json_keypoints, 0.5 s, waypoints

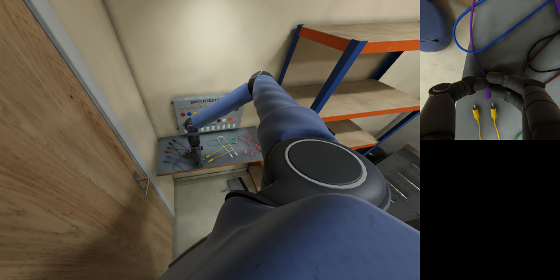R 623 -436 9, -3 -5 -100, 94 -33 -1, 0, tips 0 -13 160, 15 3 157, -15 12 160. Base. Head -44 46. Camera 114 -65 911, 49 -48 -73, -70 -72 0
{"arm": {"points": [626.3, -429.8, 128.6, 613.3, -432.8, 8.9, 632.1, -439.4, 8.7], "thumb": [0.0, -12.9, 159.5], "index": [15.2, 3.0, 157.5], "middle": [-15.2, 11.9, 159.7]}, "base": [0.0, 0.0, 0.000], "head": [-0.772, 0.809]}

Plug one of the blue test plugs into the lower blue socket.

{"arm": {"points": [626.1, -429.1, 127.1, 613.0, -432.0, 7.4, 631.9, -438.5, 7.2], "thumb": [0.0, -7.8, 154.6], "index": [15.2, 8.0, 156.5], "middle": [-15.2, 8.0, 156.7]}, "base": [0.2, 0.0, 0.000]}
